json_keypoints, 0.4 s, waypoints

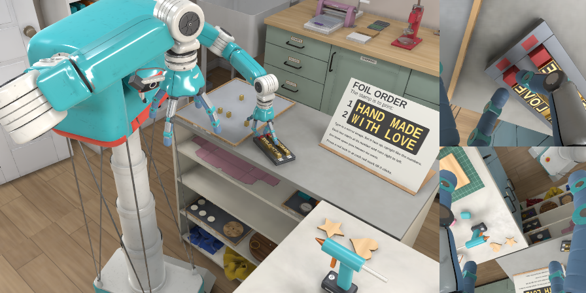R 380 -300 524, 0 0 -100, 0 100 0, 126, tips 0 -73 123, 72 0 123, 0 72 123, -72 0 123. L 378 371 50, 0 -1 -100, 62 78 0, 15, tips 0 13 123, 95 0 109, 0 -15 123, -95 0 109. Base. Camera 699 -923 990, -29 74 -61, 93 36 1
{"right": {"points": [380.8, -299.9, 643.6, 380.3, -372.8, 523.6, 380.7, -226.7, 523.7], "thumb": [0.0, -72.6, 123.2], "index": [72.4, 0.0, 123.3], "middle": [0.0, 72.4, 123.3], "ring": [-72.4, 0.0, 123.3]}, "left": {"points": [378.3, 372.2, 170.3, 389.4, 385.1, 50.2, 367.6, 357.8, 50.4], "thumb": [0.0, 13.5, 123.2], "index": [95.5, 0.0, 109.3], "middle": [0.0, -14.8, 123.4], "ring": [-95.3, 0.0, 109.4]}, "base": [0.0, 0.0, 0.000]}

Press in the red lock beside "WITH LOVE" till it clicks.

{"right": {"points": [380.7, -299.9, 643.7, 380.2, -372.8, 523.6, 380.6, -226.7, 523.7], "ring": [-72.3, 0.0, 123.3]}, "left": {"points": [378.3, 372.1, 170.2, 384.8, 379.4, 50.1, 372.2, 363.5, 50.2], "thumb": [0.0, 6.0, 123.2], "index": [96.3, 0.0, 108.4], "middle": [0.0, -6.3, 123.4], "ring": [-96.7, 0.0, 108.0]}, "base": [0.1, 0.2, 0.000]}
